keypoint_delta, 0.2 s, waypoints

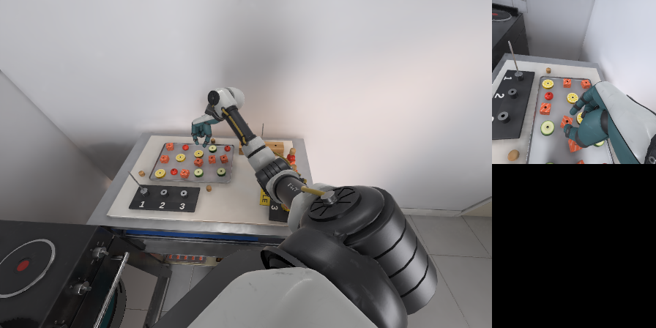R -183 522 537, -17 92 -36, -89 1 45, 9, tips 15 30 124, 16 64 125, 6 44 74, -10 41 65, -22 40 59. Base. Head -43 50. Camera 688, 0 77 63, 100 0 0

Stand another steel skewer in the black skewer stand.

R556486530489500504499500503t500501500i500500500m500500500r500499501l501499501 B500500500
